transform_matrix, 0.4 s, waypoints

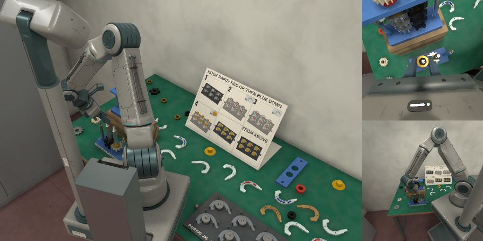R 348 297 1002, 39 -32 -87, -64 -77 -1, 29. Base. Camera -633 -353 1971, 72 23 -66, 30 -95 -1
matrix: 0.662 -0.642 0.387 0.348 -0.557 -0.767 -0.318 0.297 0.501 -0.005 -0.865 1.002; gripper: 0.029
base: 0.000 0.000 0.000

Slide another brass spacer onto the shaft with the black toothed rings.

matrix: 0.667 -0.641 0.380 0.349 -0.558 -0.767 -0.317 0.296 0.494 -0.001 -0.869 0.949; gripper: 0.001
